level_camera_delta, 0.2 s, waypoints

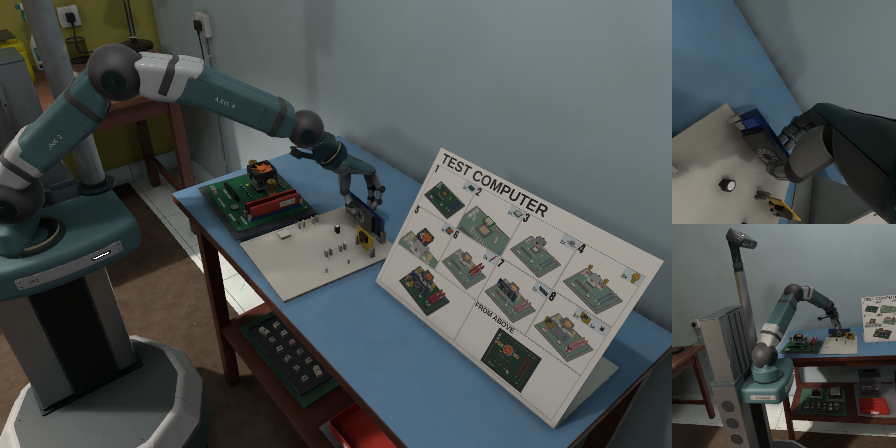R 60 668 977, 16 95 -26, 85 0 53, 30, tips 15 25 124, 21 69 125, 4 69 125. Base. Camera 735, 0 59 81, 100 0 0

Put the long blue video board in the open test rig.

R500505500500500500493t500506500i500496500m500495500 B500500501
